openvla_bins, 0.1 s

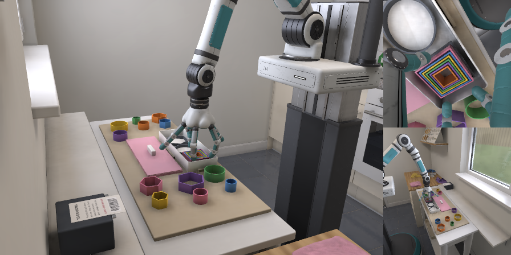R 19 74 1079, -3 94 34, 40 32 -86, 86, tips 0 -51 147, 109 -36 132, 30 41 146, -30 41 146, -110 -36 132. Base. Camera 496, 2 -94 -34

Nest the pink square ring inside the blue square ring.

128 122 126 128 128 128 143 128 128 128 128 128 128 128 128 128 128 128 128 128 128 128 128 128 128
